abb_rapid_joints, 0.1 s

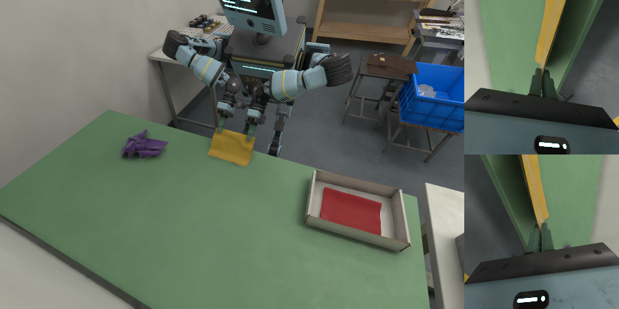R joints 149 17 -120 125 53 -74 28, 514 -61 78, 72 -1 -70, 70 1 72, 3. L joints 148 22 -120 128 52 -75 26, 515 87 78, 71 2 -71, -71 0 -71, 4. Torso joints 334. Base. Camera 1184 346 751, -60 -32 -73, -42 91 -5
T_ROB_R: MoveAbsJ [148.7,17.2,-120.3,125.3,53.0,-74.4,28.3], vmax, fine, tool0;
T_ROB_R: g_MoveTo 2.9;
T_ROB_L: MoveAbsJ [148.0,22.4,-120.2,127.6,52.1,-74.9,25.7], vmax, fine, tool0;
T_ROB_L: g_MoveTo 3.9;
Set_torso [333.8];
Set_base [0.0,0.0,0.0];

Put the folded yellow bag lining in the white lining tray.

T_ROB_R: MoveAbsJ [151.4,21.6,-112.4,115.3,75.9,-70.5,6.6], vmax, fine, tool0;
T_ROB_R: g_MoveTo 0.0;
T_ROB_L: MoveAbsJ [151.6,25.5,-113.1,117.2,75.6,-71.2,5.4], vmax, fine, tool0;
T_ROB_L: g_MoveTo 0.0;
